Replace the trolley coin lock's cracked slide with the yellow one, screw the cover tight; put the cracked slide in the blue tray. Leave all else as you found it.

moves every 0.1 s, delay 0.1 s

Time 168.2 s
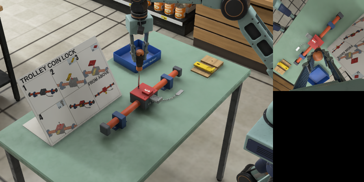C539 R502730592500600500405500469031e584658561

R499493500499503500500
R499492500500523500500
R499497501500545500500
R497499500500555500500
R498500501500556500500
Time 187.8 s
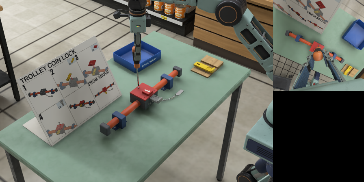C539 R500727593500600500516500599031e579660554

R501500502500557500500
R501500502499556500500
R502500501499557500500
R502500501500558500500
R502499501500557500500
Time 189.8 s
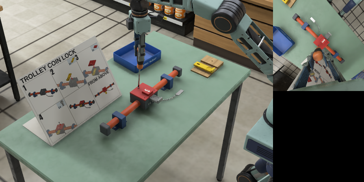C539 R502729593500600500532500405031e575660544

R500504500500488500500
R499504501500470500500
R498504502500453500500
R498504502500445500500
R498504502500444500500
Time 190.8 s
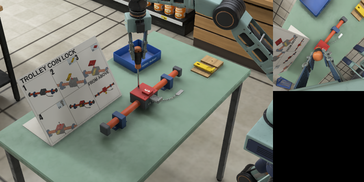C539 R500729594501600500591499541031e577660551

R498504499500443501500
R498504499500443501500
R498504498500443500500
R499504498500443500500e503498503
R499503498500442501500
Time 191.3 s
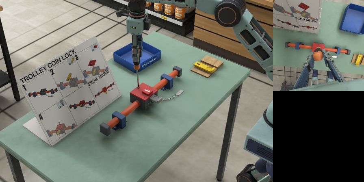C539 R500729593500600500498500600031e578660554

R500503498500443501500
R500503498500444500500
R501503498500443500500
R502503499500443501500
R502503499499443501500
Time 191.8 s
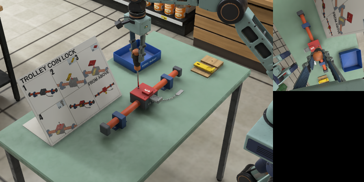C539 R501729592500600501418500558031e581658558

R502503500499443500500
R502503500500442500500
R502503501500446500500
R501503501499466500500
R500503501499488500500
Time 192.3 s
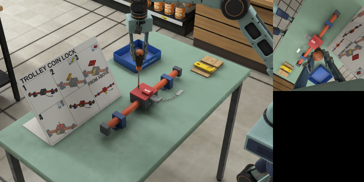C539 R501729592500600500404500471031e584659562

hold
hold
R499489498
R497476495500498501500
R488472480502494503500
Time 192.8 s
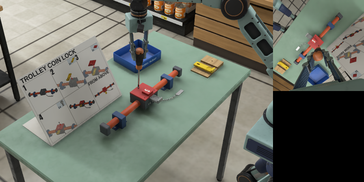C539 R500723590499600500406499467031e584658561

R479480464503489505500
R470490453504486506500
R468496450504485507500
R468499449505484508500
R469500450505484508500
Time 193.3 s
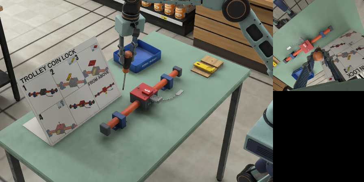C539 R484719565486599507419492442030e581656551

R468499448505484507500
R468499449506485507500
R468500450506485507500
R469500450507485507500
R468500450507485506500
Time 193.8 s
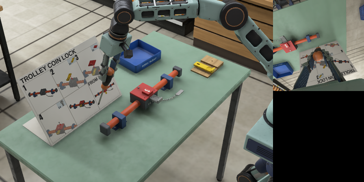C539 R468719541473596512437492422030e574658539

R468500449508485506500
R469504451508485506500
R471510454507486506500
R479528467505490505500
R488544482503495503500
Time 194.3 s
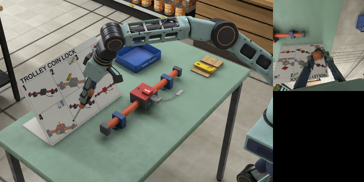C539 R452728515461590517460500408030e565667525

R496549494
R499545500
R501540501
R501534501
R501527501
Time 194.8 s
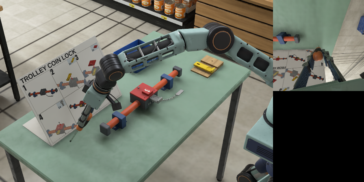C539 R451750515460590517461500408030e563670526

R502522500
R509518497498500496500
R516516493496500491500
R522519491495500487500
R523525490495500485500
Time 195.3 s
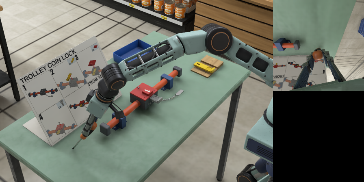C539 R458759512470595513461500408031e561673527

R523525491495500486500
R522527492495500488500
R519529492494500489500
R517531493495500488500
R513530495495499488500
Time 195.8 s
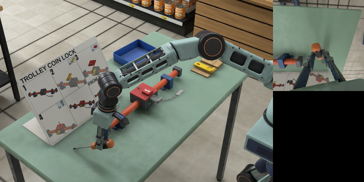C539 R468774508491600504461500408031e557681529

R510529496495500489500
R507526497497500493500
R505522498499500497500
R504516498
R502510499
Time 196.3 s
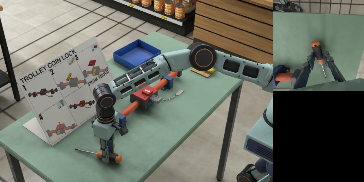C539 R471786506500600500461500408031e552690529

R501505500
hold
hold
R500500500
hold
hold
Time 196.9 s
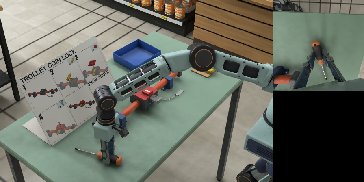C539 R471786506500600500461500408031e552691530

hold
R500501500500500500521
hold
hold
hold
hold
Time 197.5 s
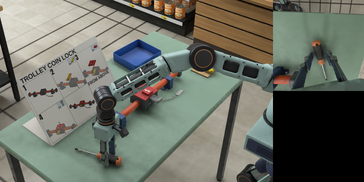C539 R471786506500600500461500408052e552691530

hold
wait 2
R500486500
R500470500
R500454500
R502449503500503500497
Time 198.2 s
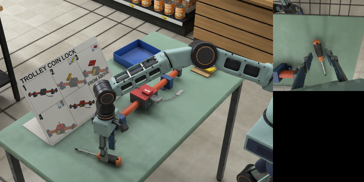C539 R471775506500600500461500408052e554686529

R506453513500516499500
R512463525500530499500
R516479534500540499500
R518492536500545499500
R518498537500547499500
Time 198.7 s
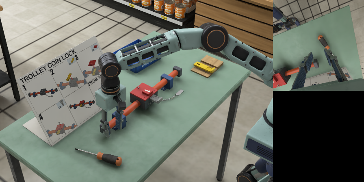C539 R479758521500600500413500452049e563671535

R518498536500546499500
R518498537500546499500
R518498537500546499500
R518498537500546500500
R518498537500546500500
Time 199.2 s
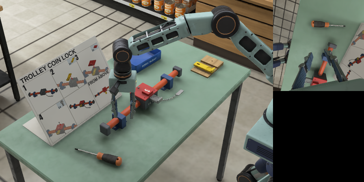C539 R488757539499600500404499528049e572661540

R518498536500546499500
R517498537500547499500
R517498537500546499500
R518497537500546499500
R518498537500546499500
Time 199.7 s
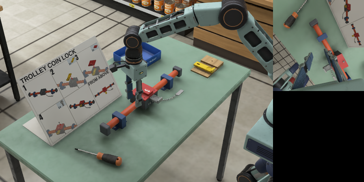C539 R498756559500600500460500592049e579655543

R518498537500545500500
R517499535500544500500
R516498533500541499500
R514498529500536499500
R512498526500533500500
